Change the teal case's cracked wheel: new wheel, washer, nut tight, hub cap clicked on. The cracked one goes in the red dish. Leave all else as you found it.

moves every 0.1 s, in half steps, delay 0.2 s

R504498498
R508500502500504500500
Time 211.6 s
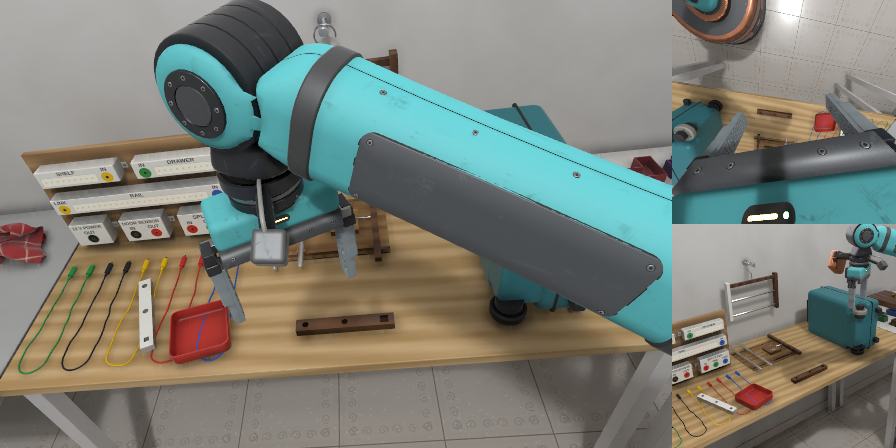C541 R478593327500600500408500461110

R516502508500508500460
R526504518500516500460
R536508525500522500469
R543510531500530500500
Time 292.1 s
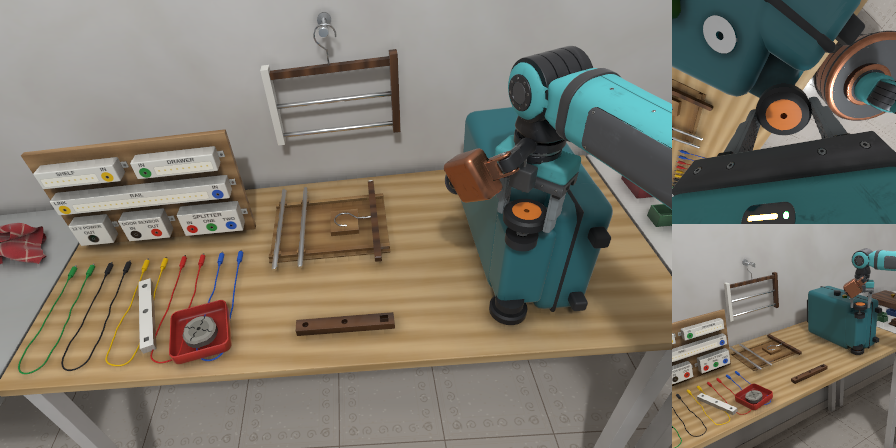C541 R561636393500600500570500429069

R500504498
hold
hold
R500498498
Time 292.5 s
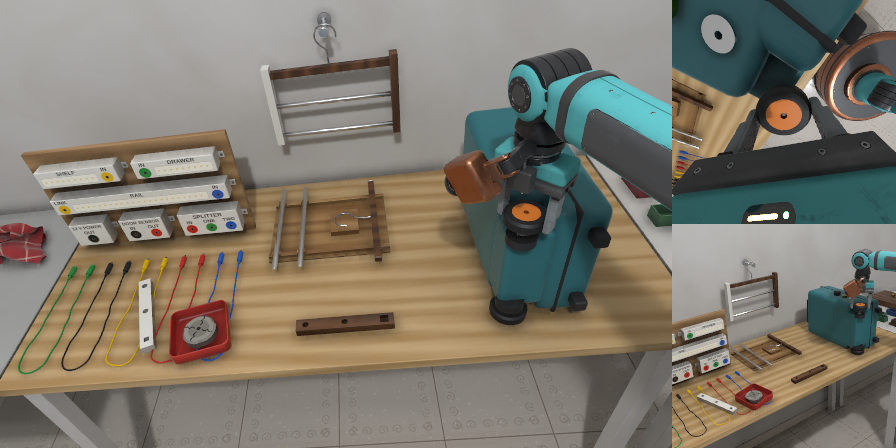C541 R561637393500600500570500429069

R500494498
R500492498
R500490498
R500494498
R500498498
R500502498
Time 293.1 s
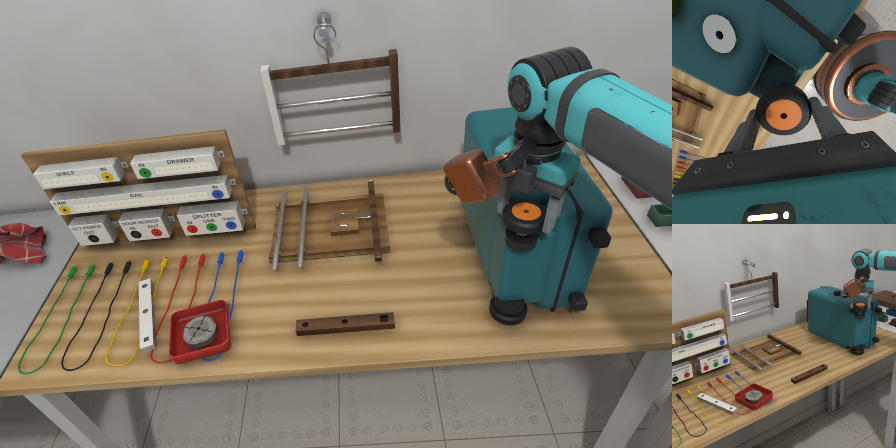C541 R561636393500600500570500429069

R500504498
R500504498
hold
hold
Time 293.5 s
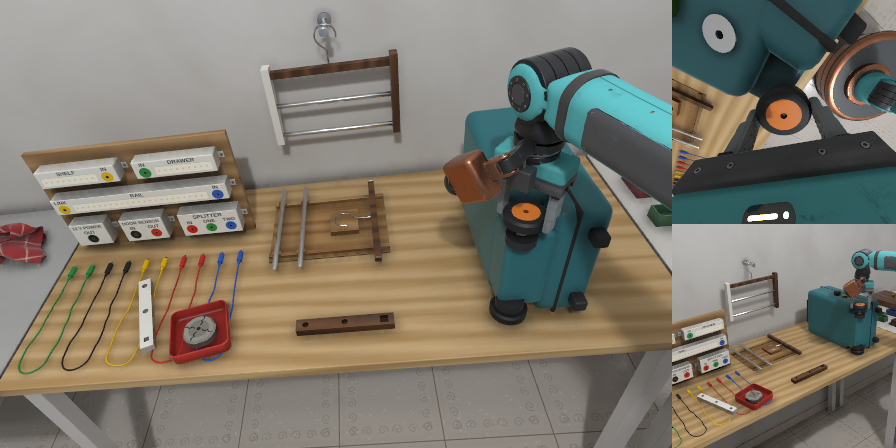C541 R561636393500600500570500429069

hold
R502498498
R502494498
R500492498
R500490496
R500494496
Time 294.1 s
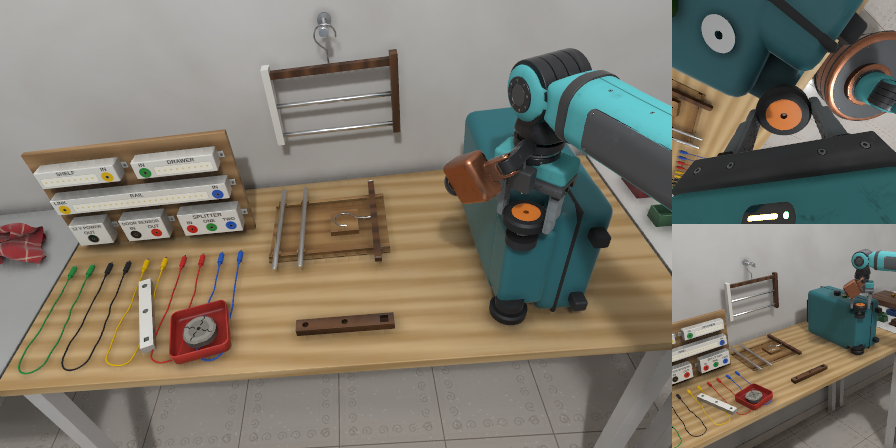C541 R561637393500600500570500429069

hold
R500502498
R500504498
R500504498
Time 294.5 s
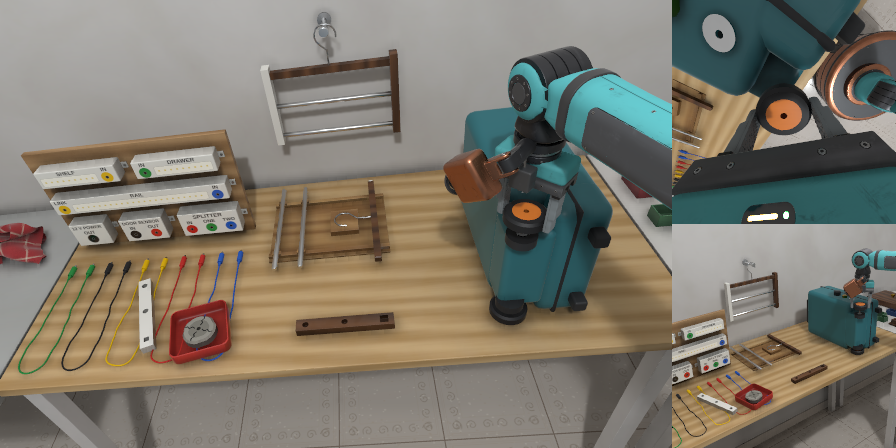C541 R561636393500600500570500429069

R500502498
hold
hold
hold
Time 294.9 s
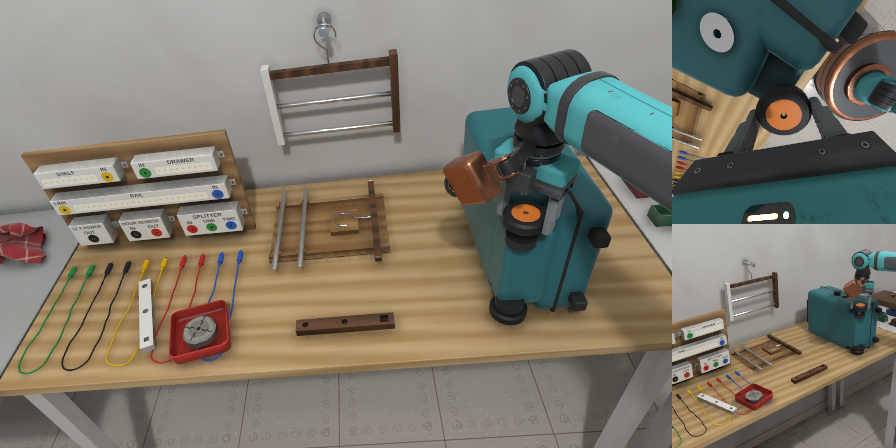C541 R561637393500600500570500429069

R502510498
R502522498
R502526498
R500522498
R500512498
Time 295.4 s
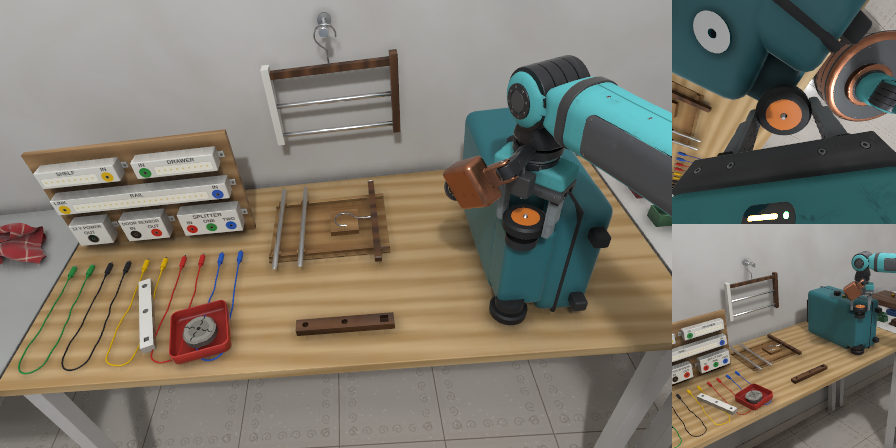C541 R561640393500600500570500429069

hold
hold
hold
R500498498500500500513
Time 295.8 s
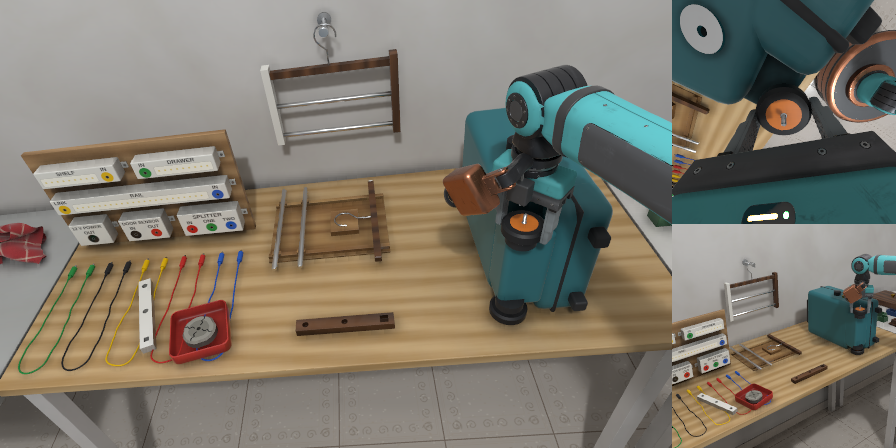C541 R561642393500600500570500429069

hold
hold
hold
R500496498
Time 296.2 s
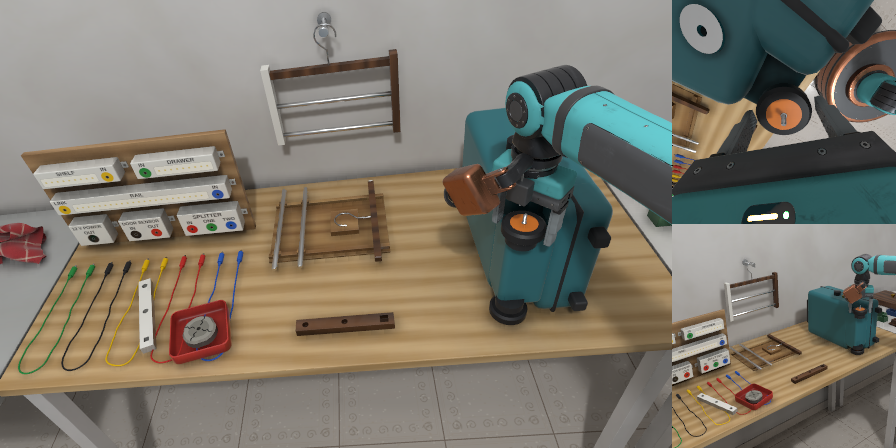C541 R561642393500600500570500429082

R500486498
R502470498
R502448498
R502434500
R506436512500498500500
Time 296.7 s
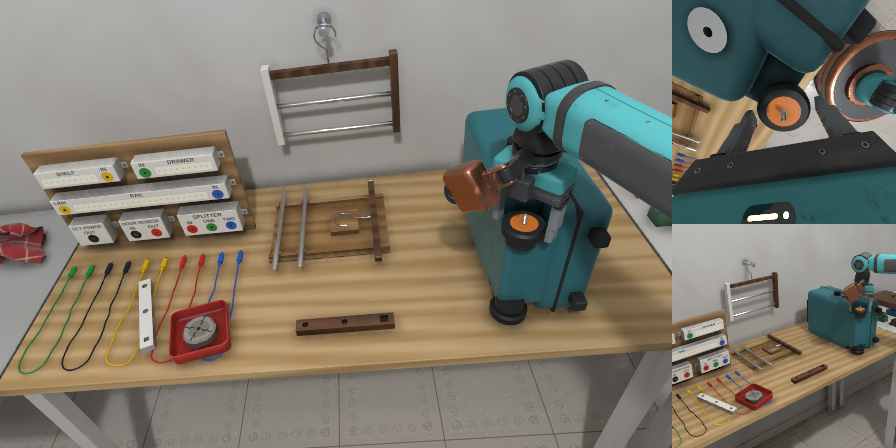C541 R561639393500600500570500429082

R513450530500494500500
R527472561500486500500
R538488587500478500460
R544498595500474500460
